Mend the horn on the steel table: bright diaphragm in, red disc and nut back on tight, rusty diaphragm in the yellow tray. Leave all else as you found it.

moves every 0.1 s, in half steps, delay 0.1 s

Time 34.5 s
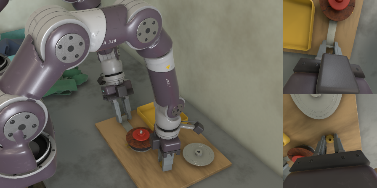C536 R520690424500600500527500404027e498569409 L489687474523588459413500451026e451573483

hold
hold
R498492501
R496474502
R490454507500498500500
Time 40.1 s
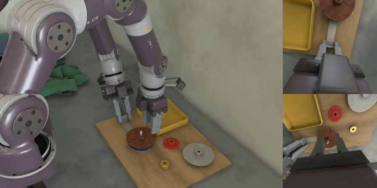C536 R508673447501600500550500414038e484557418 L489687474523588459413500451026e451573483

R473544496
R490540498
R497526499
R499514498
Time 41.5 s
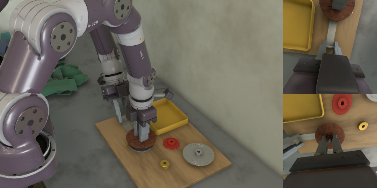C536 R503683447500600500554500416021e483563422 L489687474523588459413500451026e451573483

R499458498
R501450502
R508454516
R516466532
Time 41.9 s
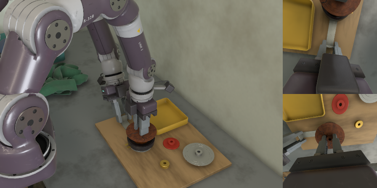C536 R503675447501600500554500416021e481557420 L489687474523588459413500451026e451573483

R528486555499498503500
R541502576501496502500
R546516584502496499500
R545522583502496499500
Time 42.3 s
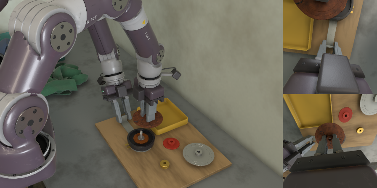C536 R509671458499600499555500416021e482560424 L489687474523588459413500451026e451573483

R542526577
R537530571504498498500
R525528548504498498500
R516526526
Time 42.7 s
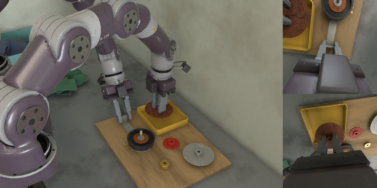C536 R519677476499600499557500418021e486577432 L489687474523588459413500451026e451573483

R507518510
R500510500
R499504498
hold
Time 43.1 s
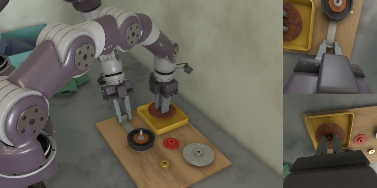C536 R521681479500600500557500418021e487584433 L489687474523588459413500451026e451573483

R499500498
hold
hold
hold
R499510498
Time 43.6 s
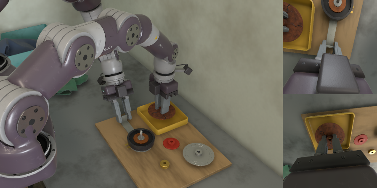C536 R521682479500600500557500418021e487584433 L489687474523588459413500451026e451573483

R499520498
R498524496
R498522496
R499518498499500498500
